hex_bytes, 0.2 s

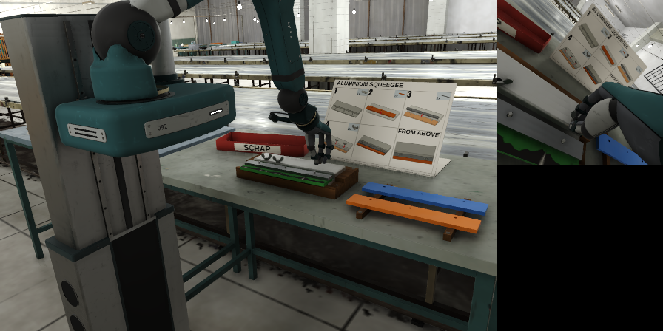R 185 368 1082, 5 100 4, 74 -6 67, 6, tips 15 34 124, 21 57 126, 4 55 125. Base. Camera 460, -2 33 94, 100 6 0

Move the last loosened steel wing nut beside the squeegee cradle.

80581C8A9800800800FFF800800800800800800800800800800800800
